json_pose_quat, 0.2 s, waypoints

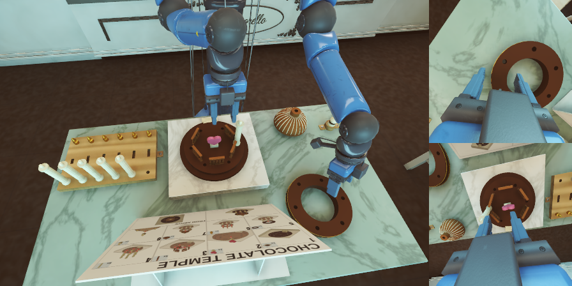R 487 7 197, 14 2 -99, 17 -99 0, 43. L 604 371 38, 26 22 -94, 64 -77 0, 66. Base. Camera 846 -6 635, -53 -2 -85, -4 100 1
{"right": {"position": [0.487, 0.007, 0.197], "rotation": [0.006, -0.994, -0.085, -0.069], "gripper": 0.043}, "left": {"position": [0.604, 0.371, 0.038], "rotation": [0.059, -0.926, -0.335, -0.163], "gripper": 0.066}, "base": [0.000, 0.000, 0.000]}

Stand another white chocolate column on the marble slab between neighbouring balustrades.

{"right": {"position": [0.503, -0.045, 0.193]}, "left": {"position": [0.604, 0.371, 0.039], "rotation": [0.060, -0.926, -0.335, -0.163]}}
